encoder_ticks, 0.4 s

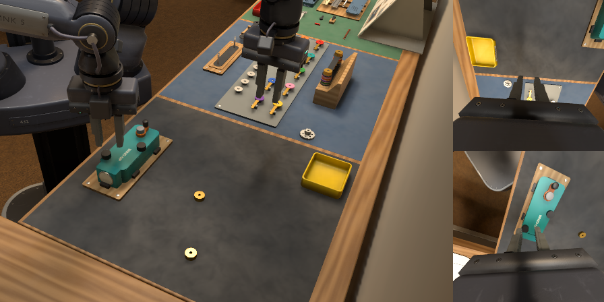R joints -9 56 49 86 -54 78 -86, 434 67 84, 0 0 -100, 37 93 0, 26. L joints 12 19 -2 87 -20 70 -56, 459 375 138, 0 0 -100, -74 -67 0, 23. Torso joints 477. Base. Camera 1118 -32 643, -68 34 -65, 39 92 7
1944,2686,2602,3027,1437,2940,1068,26,2188,2263,2022,3042,1822,2841,1410,23,477,0,0,2048

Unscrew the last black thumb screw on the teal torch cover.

1850,2674,2494,2983,1517,2906,1613,26,2188,2263,2023,3042,1822,2842,1410,23,476,0,0,2048
